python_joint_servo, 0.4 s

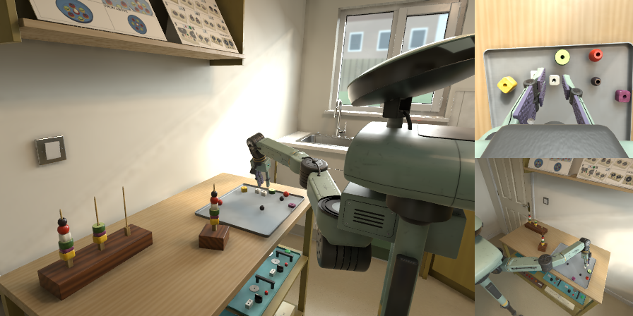R joints 67 101 -91 45 -103 89 -110, 712 -570 75, -2 -38 -92, -100 5 0, 30. Torso joints 618. Base. Camera 131 656 574, 50 -82 -27, -85 -52 1
arm.servo_j([1.166, 1.760, -1.591, 0.779, -1.791, 1.556, -1.923])
arm.gripper.move(0.030)
torso.move(0.618)
base.move(0.000, 0.000, 0.000)

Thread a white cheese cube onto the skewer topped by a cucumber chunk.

arm.servo_j([1.212, 1.739, -1.661, 0.959, -1.890, 1.506, -1.724])
